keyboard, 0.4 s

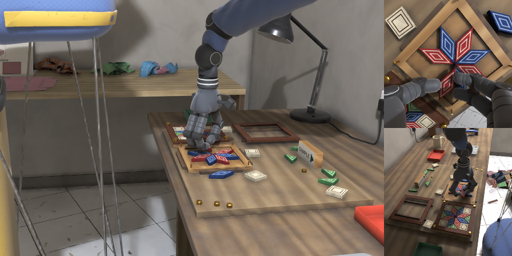R 51 447 1232, 0 100 0, -58 0 -81, 21, tips 0 -24 159, 15 19 160, -15 19 160. Camera 497, 1 30 95, 100 -3 0

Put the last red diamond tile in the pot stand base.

> d2 f9 q1 x15
